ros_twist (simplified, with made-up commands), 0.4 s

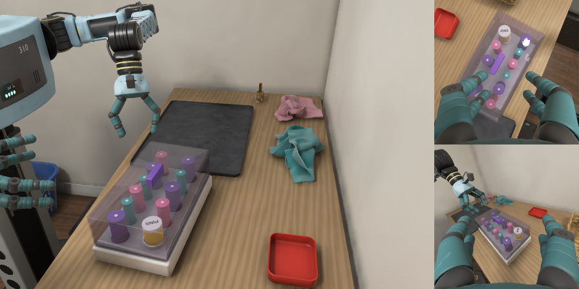R 426 -321 323, 60 76 -26, 74 -65 -17, 112, tips 19 -66 131, 19 66 131, -19 66 131, -19 -66 131. L 471 -41 255, 19 -37 -91, -88 -47 0, 60, tips 19 38 131, 19 -38 131, -19 -38 131, -19 37 131. Base. Camera 864 -713 682, -23 82 -53, 96 27 -1

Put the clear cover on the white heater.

finished: true
